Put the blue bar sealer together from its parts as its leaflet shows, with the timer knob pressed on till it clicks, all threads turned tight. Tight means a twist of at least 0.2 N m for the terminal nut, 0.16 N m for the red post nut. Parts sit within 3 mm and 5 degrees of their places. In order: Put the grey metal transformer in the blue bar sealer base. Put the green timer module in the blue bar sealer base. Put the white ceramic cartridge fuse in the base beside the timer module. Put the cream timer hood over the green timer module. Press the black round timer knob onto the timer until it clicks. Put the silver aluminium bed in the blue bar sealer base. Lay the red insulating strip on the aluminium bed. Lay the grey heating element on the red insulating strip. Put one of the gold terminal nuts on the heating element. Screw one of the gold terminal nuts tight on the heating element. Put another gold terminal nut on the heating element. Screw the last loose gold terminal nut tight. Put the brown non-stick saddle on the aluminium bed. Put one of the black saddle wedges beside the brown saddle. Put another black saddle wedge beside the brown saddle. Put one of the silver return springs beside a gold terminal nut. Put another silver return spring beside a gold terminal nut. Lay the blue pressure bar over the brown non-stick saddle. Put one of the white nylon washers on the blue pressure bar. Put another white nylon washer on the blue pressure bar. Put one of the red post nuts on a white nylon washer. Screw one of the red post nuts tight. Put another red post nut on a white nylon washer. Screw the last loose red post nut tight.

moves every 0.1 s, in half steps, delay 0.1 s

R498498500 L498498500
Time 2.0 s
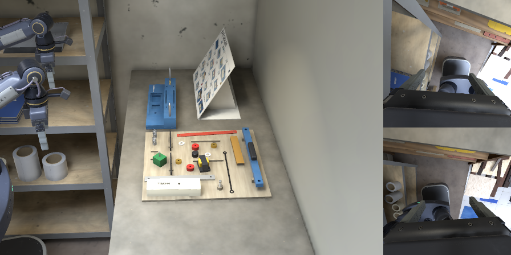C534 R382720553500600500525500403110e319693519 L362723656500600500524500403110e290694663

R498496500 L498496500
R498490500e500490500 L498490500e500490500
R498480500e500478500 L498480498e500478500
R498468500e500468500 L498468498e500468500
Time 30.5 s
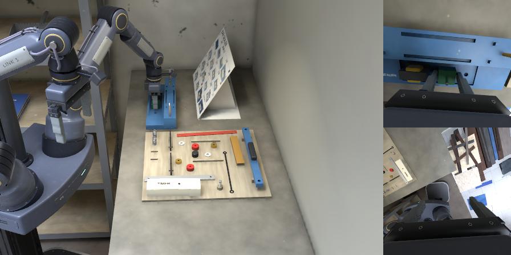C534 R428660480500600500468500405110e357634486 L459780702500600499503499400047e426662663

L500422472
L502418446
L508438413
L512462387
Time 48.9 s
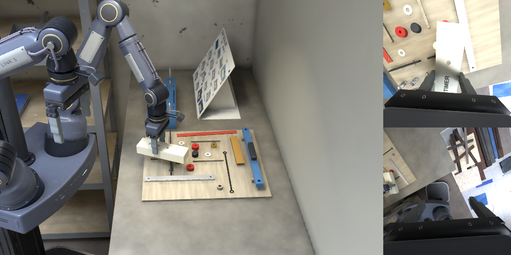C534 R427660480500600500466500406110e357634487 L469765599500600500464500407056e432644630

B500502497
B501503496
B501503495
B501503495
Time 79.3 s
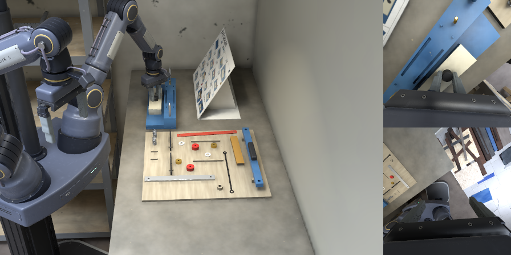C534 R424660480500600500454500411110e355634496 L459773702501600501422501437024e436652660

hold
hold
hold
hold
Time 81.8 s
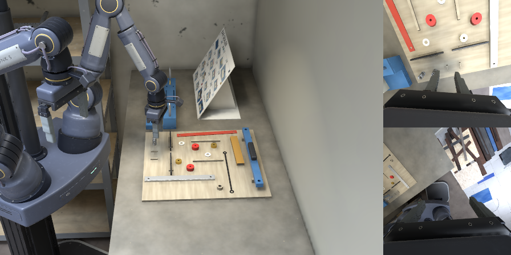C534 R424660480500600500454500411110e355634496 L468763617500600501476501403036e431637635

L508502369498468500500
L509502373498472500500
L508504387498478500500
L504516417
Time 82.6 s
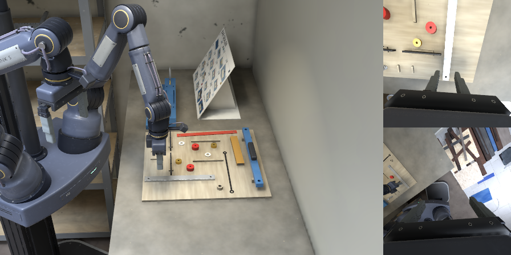C534 R424660480500600500454500411110e355634496 L471768578500600500503500400036e448642612

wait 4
L500500502
hold
hold
L498498502
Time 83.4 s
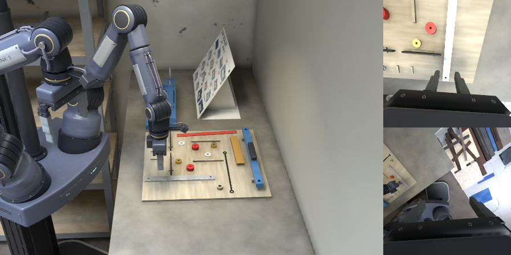C534 R424660480500600500454500411110e355634496 L471768578500600500503500400036e448643613

hold
L502508502
L508526501
L512542501
L514550501
L512548501
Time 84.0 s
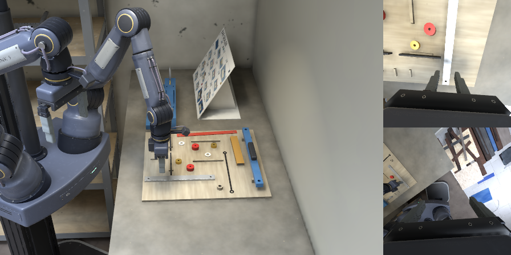C534 R424660480500600500454500411110e355634496 L473773578500600500504500400036e452645610

L506540502
L502532502
L500526500
L498518502
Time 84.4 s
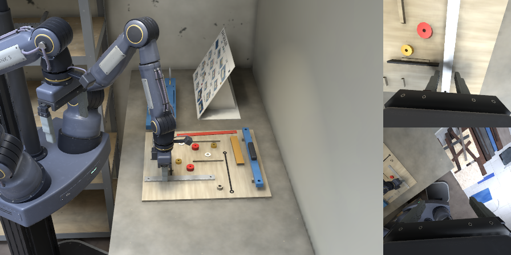C534 R424660480500600500454500411110e355634496 L475782578500600500503500400036e459651604

L498510500
hold
hold
L498498502500500500479
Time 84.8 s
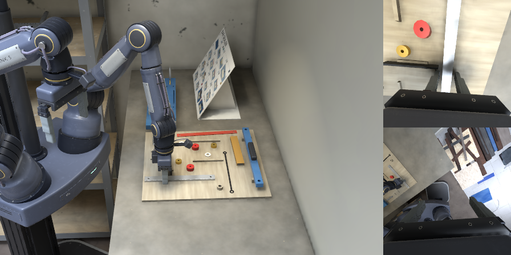C534 R424660480500600500454500411110e355634496 L475785578500600500503500400036e460653602

hold
hold
hold
hold
hold
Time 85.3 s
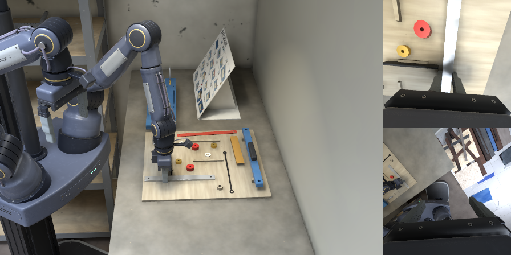C534 R424660480500600500454500411110e355634496 L475785578500600500503500400024e460653602

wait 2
L500474504
L501450512500498498500
L509436543500490498500
L516436577500480500500
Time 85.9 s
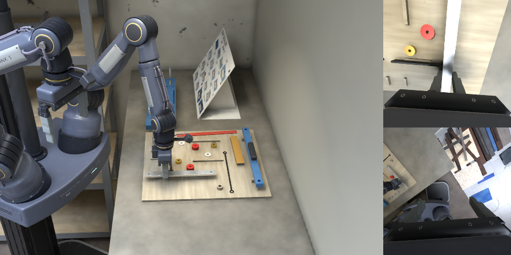C534 R424660480500600500454500411110e355634496 L475778580500600500505500400024e457650606

L522448605500466500500
L525458618502454500500
L525462624502448500500
L523462623500446500500
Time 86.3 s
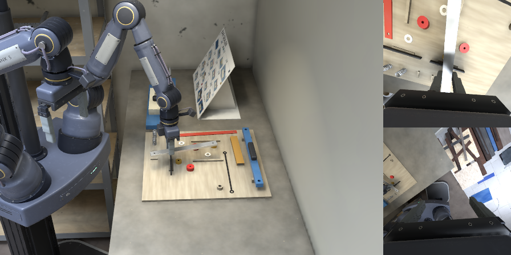C534 R424660480500600500454500411110e355634496 L480768602500600500532500405024e447643623

L517462625500446500500
L515462625502446500500
L511464624502448500500
L507462626502446498500
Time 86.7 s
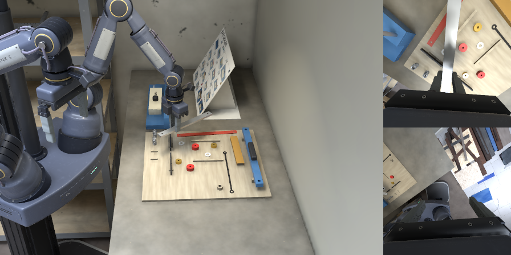C534 R424660480500600500454500411110e355634496 L484760629500600500566500425024e437639633

L499462626502446498500
L493462627500446500500
L487462627500446500500
L483464626502448500500
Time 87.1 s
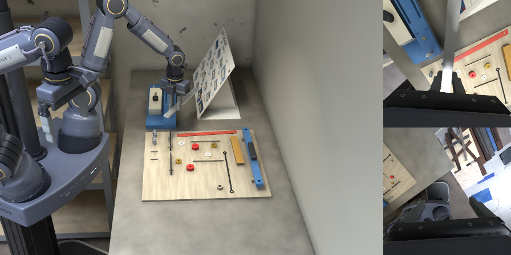C534 R424660480500600500454500411110e355634496 L483752655500600499590500457024e431638638

L479472618502450500500
L478484610502454500500
L479500600502464500500
L482516588502472500500e530522526
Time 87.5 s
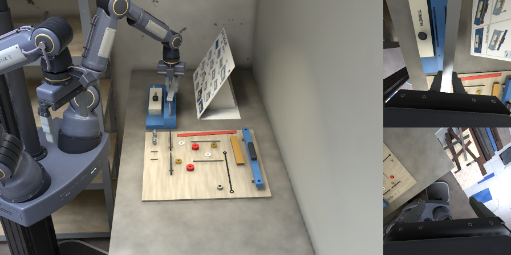C534 R424660480500600500454500411110e355634496 L479748680500600500600500491024e432639641

L485534567502482498500
L488546549502490498500
L492550529
L495548514
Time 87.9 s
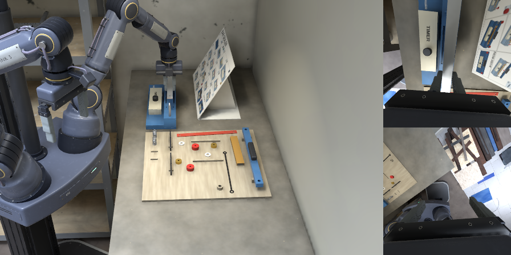C534 R424660480500600500454500411110e355634496 L476756693500600500600500503024e438645646

L496544506
L498536502500500500500
L498518500
L498504498
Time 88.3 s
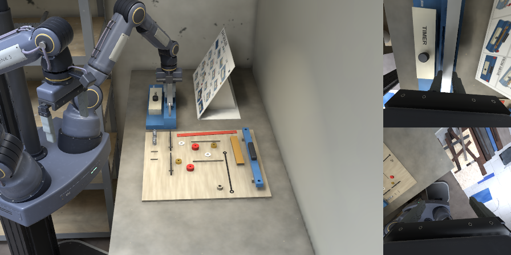C534 R424660480500600500454500411110e355634496 L476765694500600500600500503024e444650650

hold
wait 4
L496496498
hold
hold
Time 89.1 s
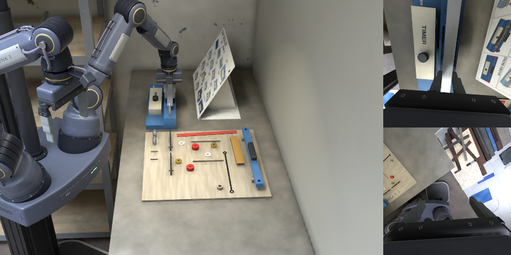C534 R424660480500600500454500411110e355634496 L476765694500600500600500503024e444650650

hold
L498500500
L498502500502500500500
L498504500
L498504498
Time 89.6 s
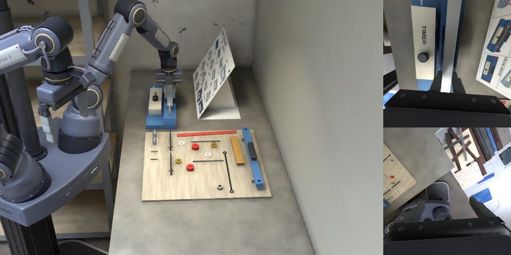C534 R424660480500600500454500411110e355634496 L476766694500600500600500503024e444650650

L496506498
L496508498
L498508500
L498508500
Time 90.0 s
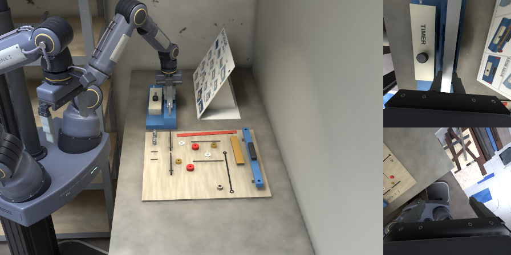C534 R424660480500600500454500411110e355634496 L476767694500600500600500503024e445651650

L498508500
L496506500
L496506500
L498506498
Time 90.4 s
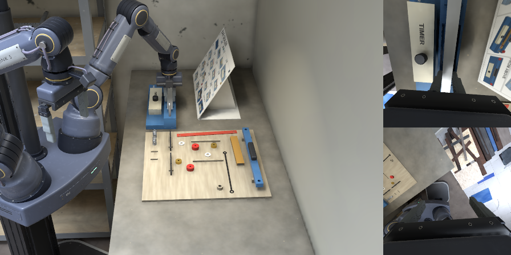C534 R424660480500600500454500411110e355634496 L476770694500600500600500503024e446652651

L498508498
L498508500
L498506500
hold
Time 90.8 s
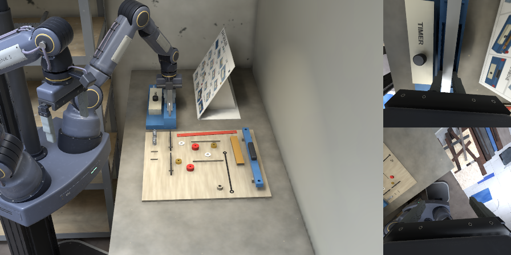C534 R424660480500600500454500411110e355634496 L476772694500600500600500503024e447653652

hold
L498498500500500500510
L498498500500500500508
hold
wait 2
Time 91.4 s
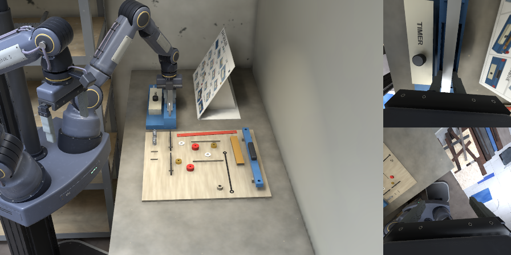C534 R424660480500600500454500411110e355634496 L476772694500600500600500503032e448654652

hold
hold
hold
L500476494
L503454488500504500500
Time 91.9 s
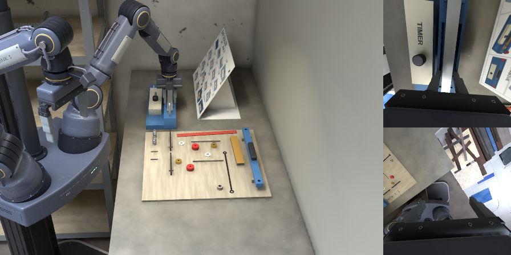C534 R424660480500600500454500411110e355634496 L476772694500600500600500503032e448654652

L516454467500524500500
L530466444500544500500
L537482433500558500500
L537494435500566500500
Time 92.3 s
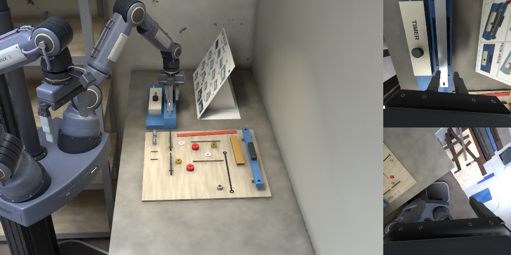C534 R424660480500600500454500411110e355634496 L480764688500600500599500486032e444648647

L535500437500568500500
L535502435500570500500
L535502435500570500500
L533502437500568500500
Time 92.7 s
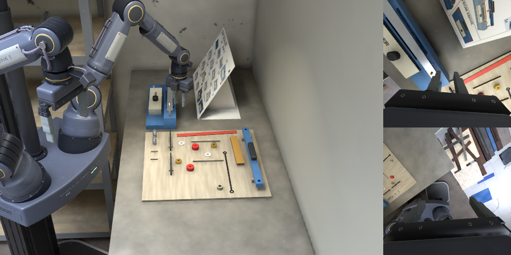C534 R424660480500600500454500411110e355634496 L489763674500600500580500440032e444647644

L535502437500568500500
L535502437500566500500
L537502435498568500500
L535506435498562500500
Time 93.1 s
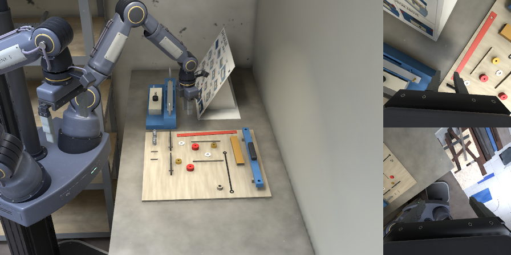C534 R424660480500600500454500411110e355634496 L497764661500600501541501409032e447648642

L525516452500540500500
L514526471500518500500
L505520488500506498500
hold
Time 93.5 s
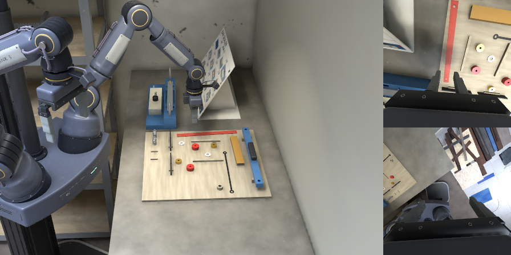C534 R424660480500600500454500411110e355634496 L503768650499600500511500401032e451651641

hold
hold
L504522502
L510548503
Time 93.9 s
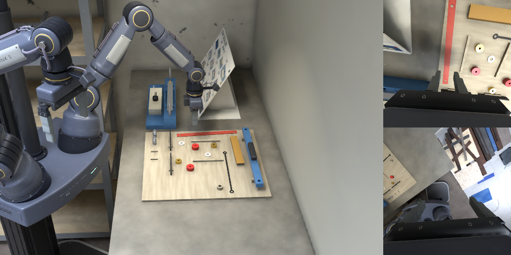C534 R424660480500600500454500411110e355634496 L503769650500600500510500400032e452651641

L510560503
L508556501
L504548500
L500534500
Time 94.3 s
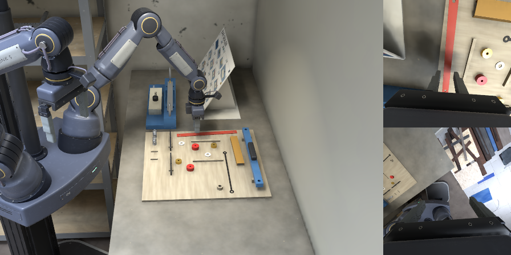C534 R424660480500600500454500411110e355634496 L505780651500600500510500401032e459658642

L498516500
L498504500
L498500500500500500479
hold
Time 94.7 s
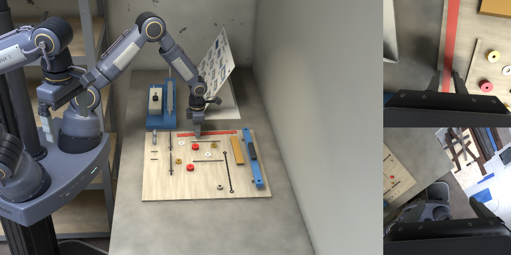C534 R424660480500600500454500411110e355634496 L506785651500600500510500401032e462661642

hold
hold
hold
hold
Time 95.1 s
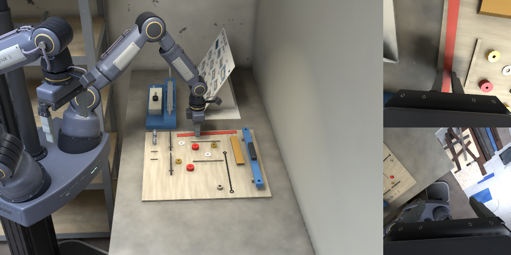C534 R424660480500600500454500411110e355634496 L506785651500600500510500401019e462661642

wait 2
L496476500
L494448500
L488420499500498500500
L476408496500492500500
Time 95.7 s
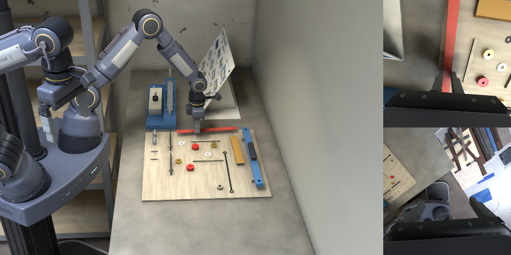C534 R424660480500600500454500411110e355634496 L505778651500600500510500401019e459658642

L453410491500472500500
L429420491500450500500
L410436499500436500500
L403454513498432502500
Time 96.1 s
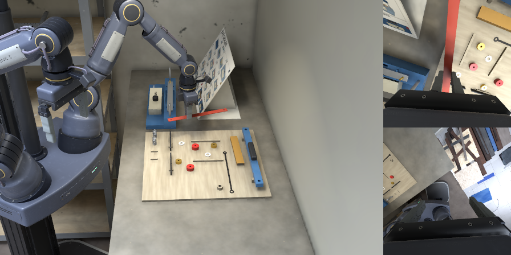C534 R424660480500600500454500411110e355634496 L494760649501600501535500406019e444645639

L415460546498428502500
L441462577500430500500
L465464599500428500500
L482468608500430500500
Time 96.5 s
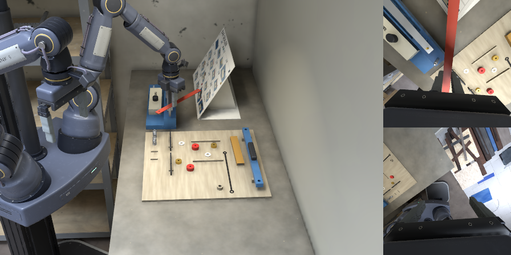C534 R424660480500600500454500411110e355634496 L479752660501600500577500436019e428638639

L490476609500432502500
L494486607500434500500
L495504601502438500500
L494520585502452500500
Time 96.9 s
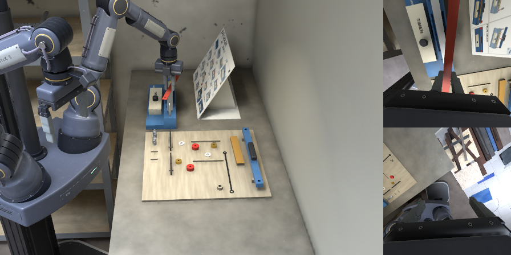C534 R424660480500600500454500411110e355634496 L477748683500600499598500481019e431639641

L495536567502468500500
L495546546500484498500
L498550526
L497550514e524526522
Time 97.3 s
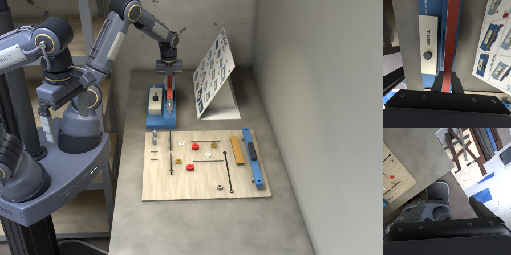C534 R424660480500600500454500411110e355634496 L476756696500600499600500502019e441646646

L498544506502500500500e517522519
L496534502
L498520500
hold
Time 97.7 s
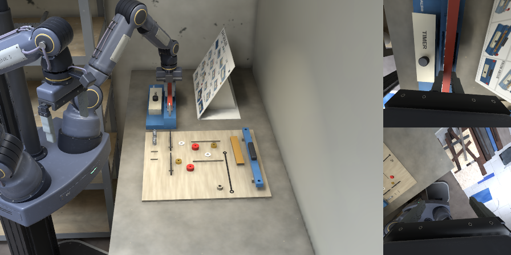C534 R424660480500600500454500411110e355634496 L476765697500600500600500502019e445651650

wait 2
L496498498
L496500498
L498504498
L498506498
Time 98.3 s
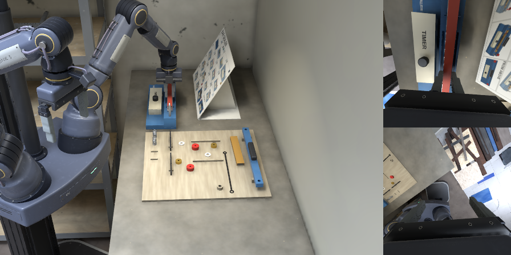C534 R424660480500600500454500411110e355634496 L476766697500600500600500502019e446652651

L498508500
L498508500
L498508500
L498508500
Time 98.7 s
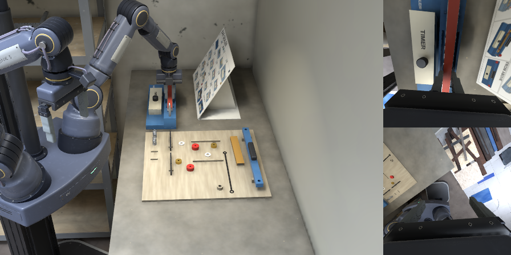C534 R424660480500600500454500411110e355634496 L476768697500600500600500502019e447653651

L498508500
L498508498
L498506498
hold
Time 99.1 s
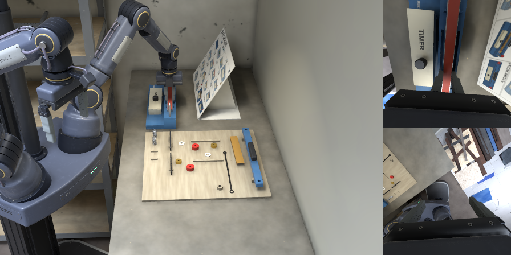C534 R424660480500600500454500411110e355634496 L476770697500600500600500502019e448654652

hold
L498498500500500500510
L498498500500500500508
hold
hold
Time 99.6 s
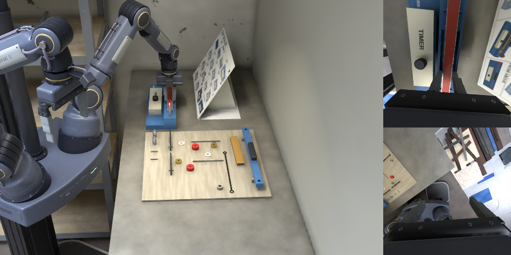C534 R424660480500600500454500411110e355634496 L476770697500600500600500502029e448654652

hold
hold
L498472496
L503448486
L515438455
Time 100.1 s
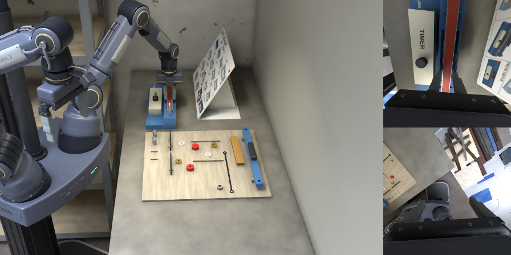C534 R425660481500600500454500411110e355634496 L476767697500600500600500502027e447653651

L528450424
L543472397
L548494384500498500484
L553506376
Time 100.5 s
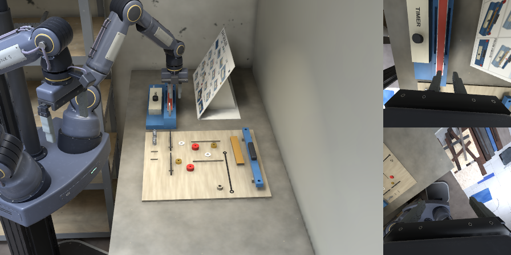C534 R424660480500600500454500411110e355634496 L484759680500600500600500502027e442645643

L553508376
L551510376
L549510378
L551510376
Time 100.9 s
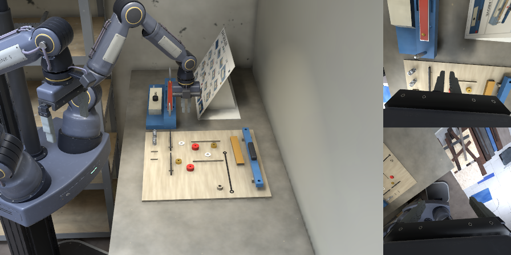C534 R424660480500600500454500411110e355634496 L496761653500600501600500503011e445644634

L553508378
L551508380
L551510378
L551510378
